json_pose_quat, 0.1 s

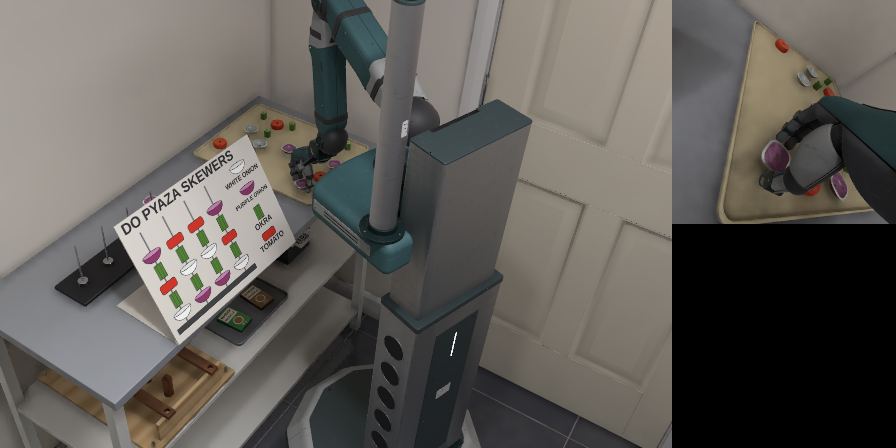R 465 -39 23, 0 0 -100, 99 -14 0, 44, tips 15 16 125, 21 75 126, 4 75 126. Base. Camera -851 987 1345, 56 -50 -66, -63 -78 5
{"arm": {"position": [0.465, -0.039, 0.023], "rotation": [0.001, -0.753, -0.658, 0.001], "gripper": 0.044, "thumb": [0.015, 0.016, 0.125], "index": [0.021, 0.075, 0.126], "middle": [0.004, 0.075, 0.126]}, "base": [0.000, 0.000, 0.000]}

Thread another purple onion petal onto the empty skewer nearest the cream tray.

{"arm": {"position": [0.465, -0.039, 0.021], "rotation": [0.001, -0.753, -0.658, 0.000], "gripper": 0.035, "thumb": [0.015, 0.020, 0.125], "index": [0.021, 0.069, 0.126], "middle": [0.004, 0.069, 0.126]}}
